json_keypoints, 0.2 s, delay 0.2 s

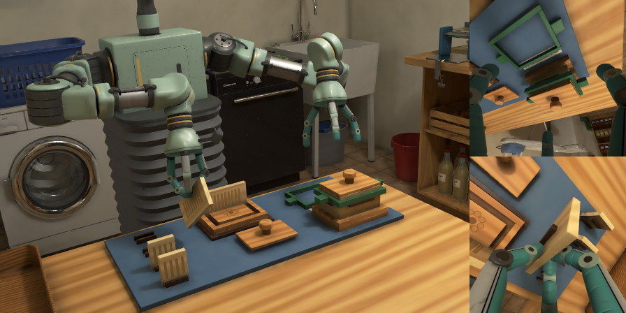R 507 -101 137, 38 -10 -92, 16 -97 18, 6, tips 0 -15 147, 5 7 144, -6 7 143. L 498 316 176, 36 -17 -91, 4 98 -17, 140, tips 0 78 147, 67 -39 147, -68 -39 147. Base. Camera 1539 -467 622, -85 40 -35, 45 89 -8
{"right": {"points": [460.7, -88.4, 247.2, 504.4, -88.1, 134.6, 508.6, -113.3, 139.2], "thumb": [0.0, -15.2, 147.3], "index": [4.7, 7.1, 143.5], "middle": [-6.0, 7.0, 143.5]}, "left": {"points": [454.5, 336.7, 285.6, 501.1, 394.3, 161.9, 495.4, 237.1, 189.7], "thumb": [0.0, 77.8, 146.6], "index": [67.3, -38.7, 146.5], "middle": [-67.7, -39.2, 146.8]}, "base": [0.0, 0.0, 0.000]}

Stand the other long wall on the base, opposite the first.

{"right": {"points": [462.2, -74.1, 257.3, 509.8, -45.1, 150.3, 499.3, -66.5, 142.7], "thumb": [0.0, 6.8, 134.8], "index": [-11.3, -6.9, 130.5], "middle": [10.0, -6.0, 131.5]}, "left": {"points": [454.7, 336.6, 285.8, 501.4, 394.4, 162.3, 495.7, 237.2, 189.9], "thumb": [0.0, 77.5, 146.2], "index": [67.1, -38.6, 146.1], "middle": [-67.1, -39.2, 146.1]}, "base": [0.2, 0.0, 0.000]}
